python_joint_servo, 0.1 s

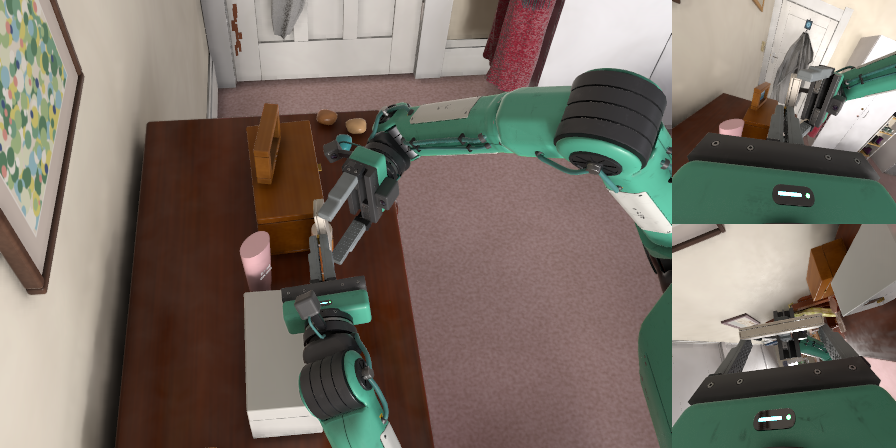R joints 146 -8 146 112 109 100 -38, 617 -239 1410, 54 84 -7, -14 0 -99, 100. L joints 69 2 -48 81 -83 42 -25, 637 -221 1407, 7 -100 -1, -99 -7 13, 3. Torso joints 787. Camera 645 340 2246, -3 -58 -81, -100 4 1
right.servo_j([2.541, -0.148, 2.552, 1.950, 1.907, 1.745, -0.664])
right.gripper.move(0.100)
left.servo_j([1.204, 0.042, -0.832, 1.421, -1.449, 0.731, -0.432])
left.gripper.move(0.003)
torso.move(0.787)

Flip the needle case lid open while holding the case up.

right.servo_j([2.548, -0.137, 2.534, 1.966, 1.877, 1.770, -0.675])
right.gripper.move(0.089)
left.servo_j([1.207, 0.064, -0.839, 1.417, -1.492, 0.699, -0.389])
left.gripper.move(0.000)
